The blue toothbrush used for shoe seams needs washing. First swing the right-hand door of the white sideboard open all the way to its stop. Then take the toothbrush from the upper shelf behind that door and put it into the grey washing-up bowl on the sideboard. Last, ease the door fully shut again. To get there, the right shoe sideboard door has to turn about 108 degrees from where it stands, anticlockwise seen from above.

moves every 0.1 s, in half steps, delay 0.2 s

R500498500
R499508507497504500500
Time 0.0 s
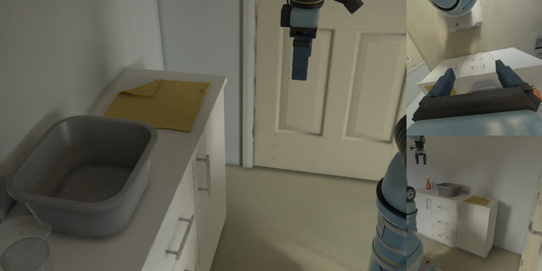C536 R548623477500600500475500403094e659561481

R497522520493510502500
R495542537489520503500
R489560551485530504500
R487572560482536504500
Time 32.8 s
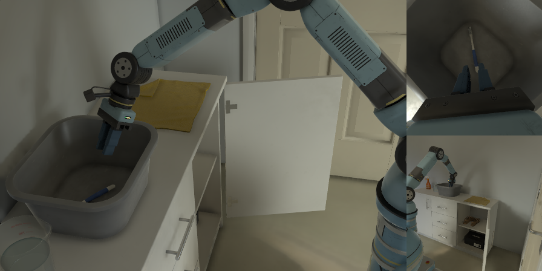C536 R430696513461586468437500577021e550592521

R572454567503502494496e558464512
R576478577503504494500e553472520
R577494578503504494500
R577508581504504493500
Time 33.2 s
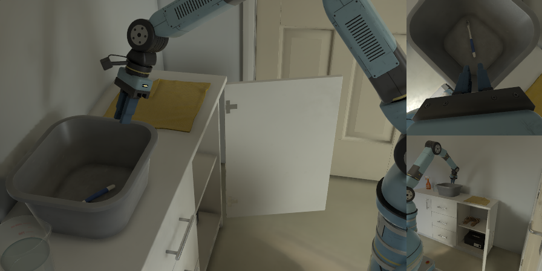C536 R443682526463588471438500578017e563582522

R577514581504504493500
R577518578503502494500
R579518580503502494497
R576518580503504494500
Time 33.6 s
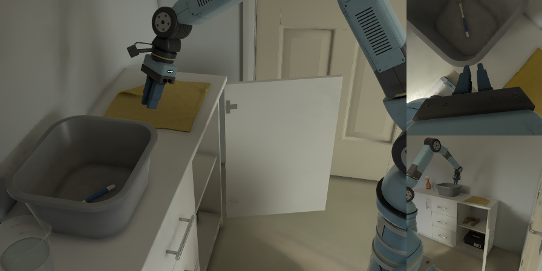C536 R460683543466591474441501580017e572578525

R576518580503504494496
R579518580504502496500e530496526
R579518580506502494500e530498526
R576516580504504493500
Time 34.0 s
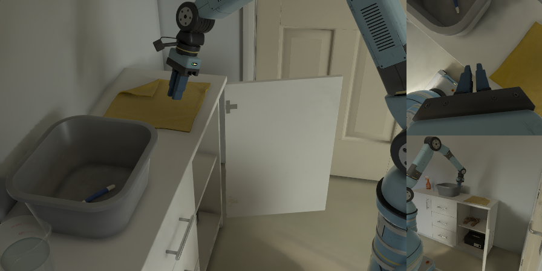C536 R477688561469592476443502582013e579576530

R575516578503504494500
R579518580503504494503
R579518580503504494496
R576518580503502494500
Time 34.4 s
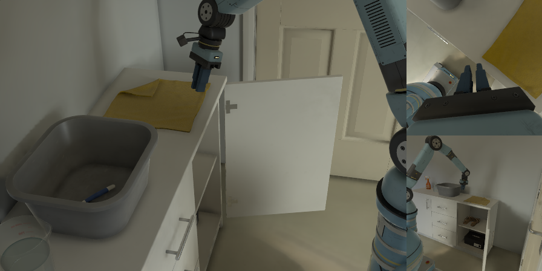C536 R493692578472594480445502583013e585576535

R577518578504502496500
R579518580506504494500
R577518578504504493500e520512534
R576518580503504494500
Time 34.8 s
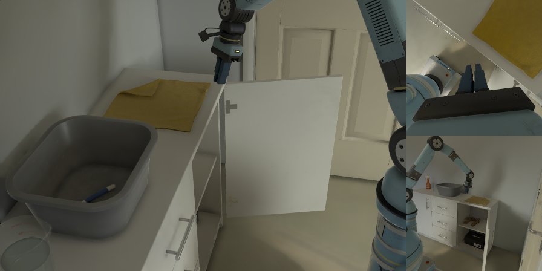C536 R510697595475595482446502584009e589577541

R577516581504504496500
R577518578504502496500
R577518578503502494503
R577518581503504494503
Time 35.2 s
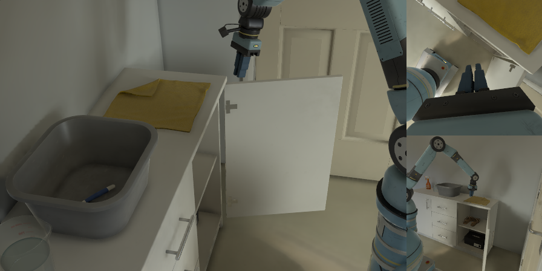C536 R527701613479597486449501586009e594580548

R576518580504504493503
R577518581506504494495e520524542
R576518577504504496500
R579518580504504496500
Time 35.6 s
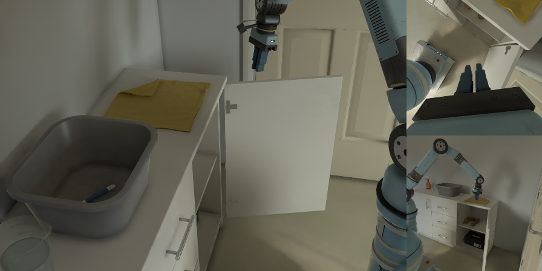C536 R543705630483598488451502587012e596584557

R576518580503502494500
R577518581503502494500
R576518580504504496495
R576520577506504494500
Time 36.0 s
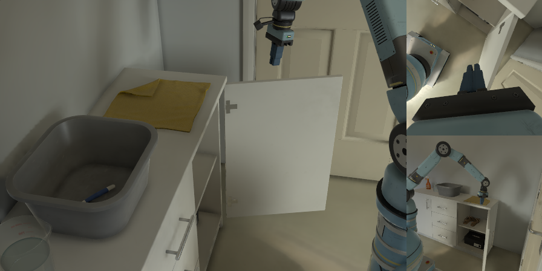C536 R560710648486599491453501588004e601591566

R575524575506502494500e523540545
R569532573504502496500
R560542567503504497500
R545556555503502497500
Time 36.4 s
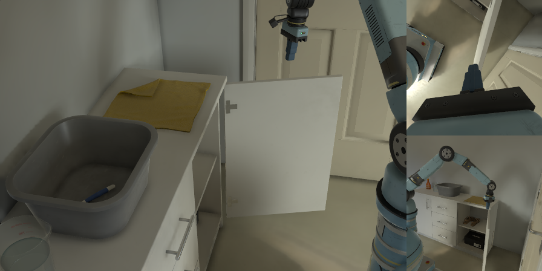C536 R576715665490599494455501589000e605599576

R535566545503502497500
R520572531
R509574520
R503576514
